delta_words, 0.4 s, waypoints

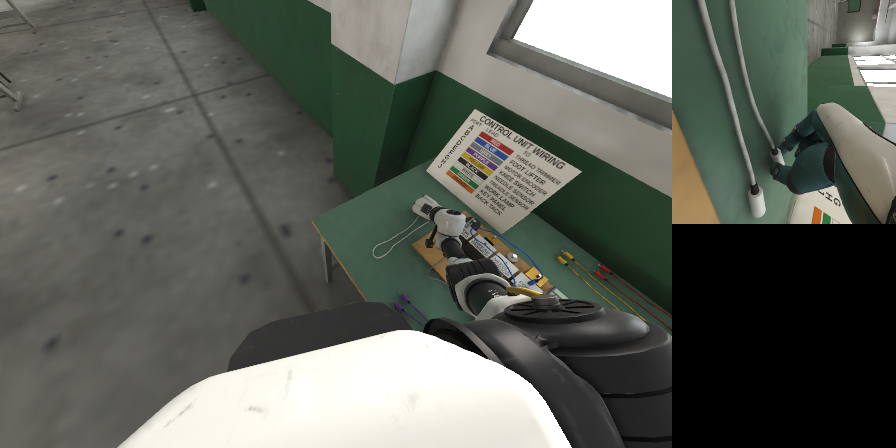R 368 767 559, 42 73 54, -79 0 61, 1, tips 15 35 124, 15 59 127, 6 44 73, -10 41 65, -21 39 59. Base. Head -12 57. Camera 781, 0 84 54, 100 0 0

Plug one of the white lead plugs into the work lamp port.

R right 2 down 4 near 3 tipnear 1 close 1t502517494i504480493m500500495r500500496l501500496 B500500500
